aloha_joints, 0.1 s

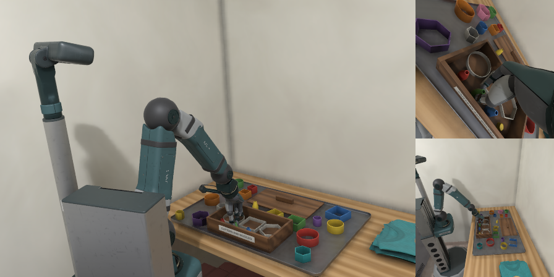R joints 16 7 136 12 -11, 437 -99 50, -21 -6 -97, 97 -11 -21, 6, tips 15 31 124, 15 60 126, 7 44 66. Torso joints 542. Camera -779 -575 780, 87 40 -29, 39 -92 -8
[0.277, 0.122, 2.372, 0.202, -0.196, 0.06, 0.015, 0.031, 0.124, 0.015, 0.060, 0.126, 0.007, 0.044, 0.066, 0.542]

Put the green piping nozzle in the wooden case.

[0.277, 0.124, 2.372, 0.201, -0.196, 0.08, 0.015, 0.028, 0.124, 0.015, 0.063, 0.125, 0.007, 0.044, 0.066, 0.542]
